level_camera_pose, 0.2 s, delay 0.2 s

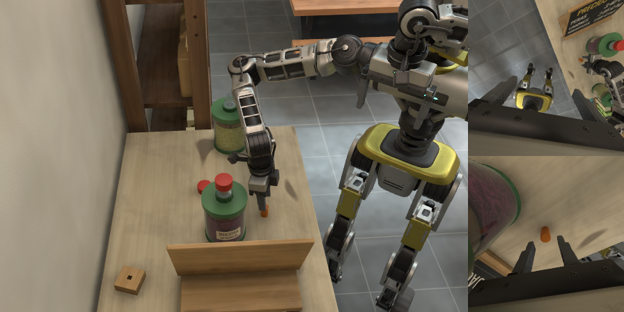R 80 986 835, 12 99 -3, 27 0 96, 44. L 312 579 722, 0 100 0, -83 0 56, 110. Base. Camera 1053, 0 70 72, 100 1 0
R520747459512599497527500596044 L578645430500600500417500556110 B500500500

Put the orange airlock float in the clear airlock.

R520752458
